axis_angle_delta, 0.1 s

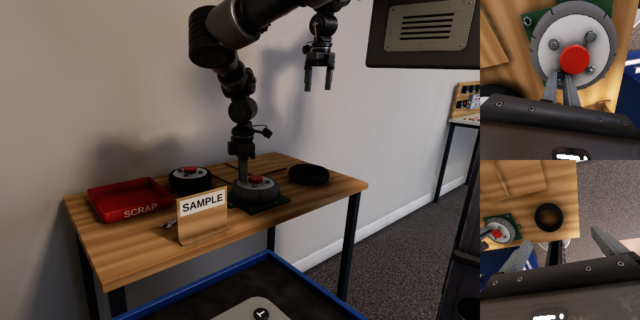R 441 -300 1170, 0 0 -100, -19 -98 0, 110. L 497 65 914, 0 0 -100, -79 62 0, 13. Base. Camera -58 769 1255, 60 -74 -30, -78 -63 1

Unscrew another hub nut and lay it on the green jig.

right position: 0.0 0.0 0.0
left position: 0.0 0.0 0.0; rotation: 0.01 0.00 -1.00 3.3; gripper: 2.8
base: 0.0 0.0 0.0
